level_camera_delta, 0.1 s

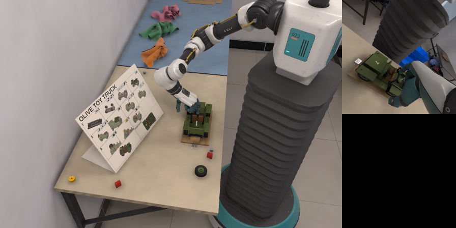R 72 965 1009, 0 100 0, 99 0 -17, 50, tips 15 2 124, 15 91 125, 7 43 74, -10 40 66, -22 39 59. Base. Camera 1877, -1 70 72, 100 1 0

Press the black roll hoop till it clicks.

R500510500500500500499t499499500i500500500m500500500r500500500l500500500 B500500500
